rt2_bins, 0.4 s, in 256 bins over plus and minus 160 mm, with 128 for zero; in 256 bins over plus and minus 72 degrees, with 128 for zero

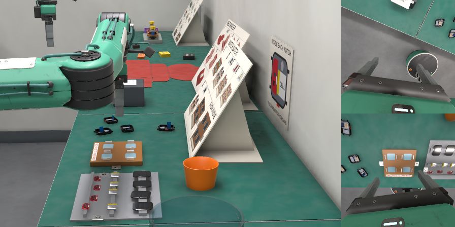R 576 51 141, 0 0 -100, 0 -100 0, 110. L 430 546 240, 0 0 -100, 0 -100 0, 110. Base. Camera 380 -1293 537, 24 93 -30, 97 -25 0

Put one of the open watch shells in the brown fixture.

0 128 128 128 128 128 128 0 128 128 128 128 128 128 0 140 194 146
